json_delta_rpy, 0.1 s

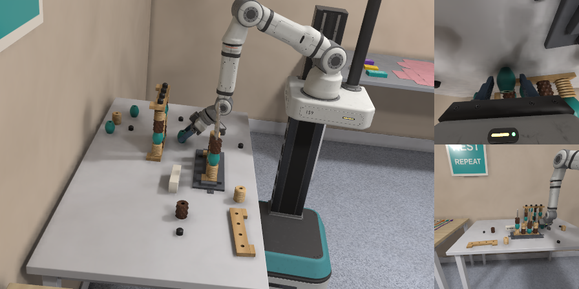R 198 -534 30, -1 -67 -74, 100 -1 0, 57. Base. Camera 1951 -324 916, -89 -3 -46, -10 99 12

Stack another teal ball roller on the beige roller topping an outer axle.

{"arm": {"position": {"x": -0.1, "y": -0.3, "z": -0.5}, "grip": 0.15}}
